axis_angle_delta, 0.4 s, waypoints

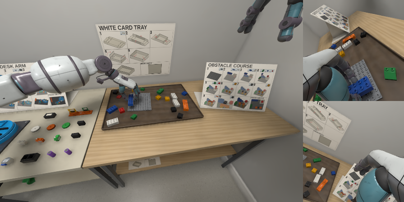R 600 -296 468, 0 0 -100, 100 0 0, 119, tips 21 -14 152, 30 130 154, 6 130 155. L 753 156 77, 1 -1 -100, -15 99 -1, 26, tips 21 -34 153, 30 -80 154, 6 -81 154. Base. Head 2 41. Camera 245 3 504, 75 2 -66, 3 -100 0

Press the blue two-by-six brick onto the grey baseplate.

right position: 0.0 0.0 0.0; thumb: 0.0 0.0 0.0
left position: -0.7 0.9 -2.4; rotation: 0.05 0.26 -0.96 3.1; gripper: 1.1; thumb: 0.3 -2.5 -0.8; index: -0.1 1.6 -0.5; middle: 0.0 0.8 -0.3
base: 0.0 0.0 0.0
